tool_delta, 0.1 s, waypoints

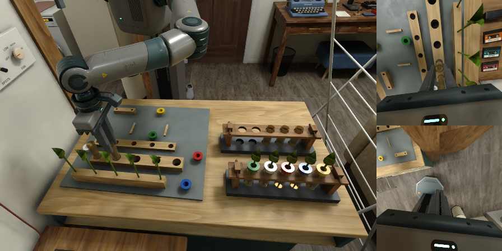R -533 226 945, 0 100 0, -90 0 43, 2. L -276 504 425, 0 100 0, -9 0 -100, 25. Base. Camera 1485, -4 71 70, 100 5 0

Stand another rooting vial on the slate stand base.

R500500500500500500504 L500499500500500500476 B500500500
